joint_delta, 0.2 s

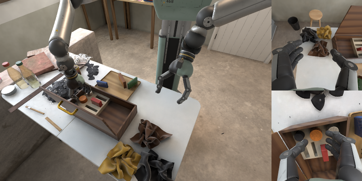R joints 83 61 -108 76 -66 2 -50, 514 -497 93, -1 -1 -100, -92 40 1, 49, tips 0 -34 145, 23 32 146, 0 33 147, -23 32 147. L joints 106 22 -117 117 -47 -39 -115, 583 -3 279, 66 -27 -70, -37 -93 0, 79, tips 0 49 145, 23 -48 146, 0 -47 147, -23 -48 146. Torso joints 784. Base. Camera 978 -32 729, -65 -18 -74, -22 97 -4

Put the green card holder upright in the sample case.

R507525516552479483576490t500507500i500493500m500494500r500495500 L500500500501499499501501t500500500i500500500m500500500r500500500 B500500500
